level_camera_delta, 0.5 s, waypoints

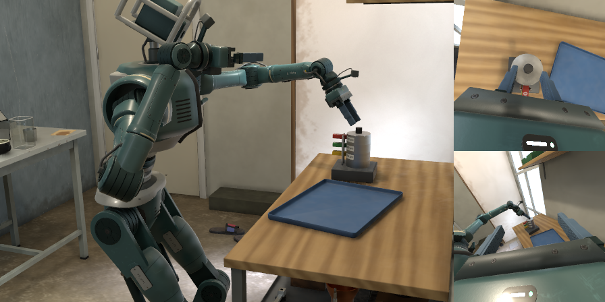R 32 146 1458, 74 7 67, 67 4 -74, 110. L 420 422 1927, 50 83 -26, -47 0 -88, 47. Base. Camera 626, -1 26 97, 100 3 0

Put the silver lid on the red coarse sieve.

R500501500 L412454506501500500562 B500500500
